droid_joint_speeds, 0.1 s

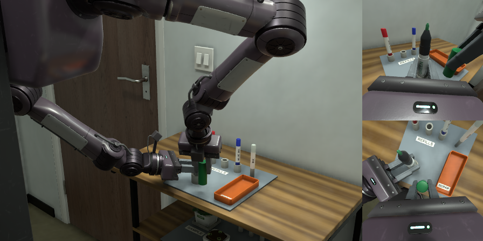R joints 69 52 -118 106 -24 -33 -71, 431 -193 85, 37 12 -92, 29 -96 0, 25. L joints 16 1 -68 46 17 22 -154, 486 -151 57, 67 -72 -18, -73 -68 0, 23. Torso joints 945. Base. Camera -541 -726 639, 80 50 -34, 52 -85 -1

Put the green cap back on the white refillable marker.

[0.32, 0.21, 0.33, 0.48, -0.77, -0.07, 0.54, 1.00, 0.00, 0.00, 0.00, 0.00, 0.00, 0.00, 0.00, 1.00, 0.000, 0.000, 0.000, 0.00]
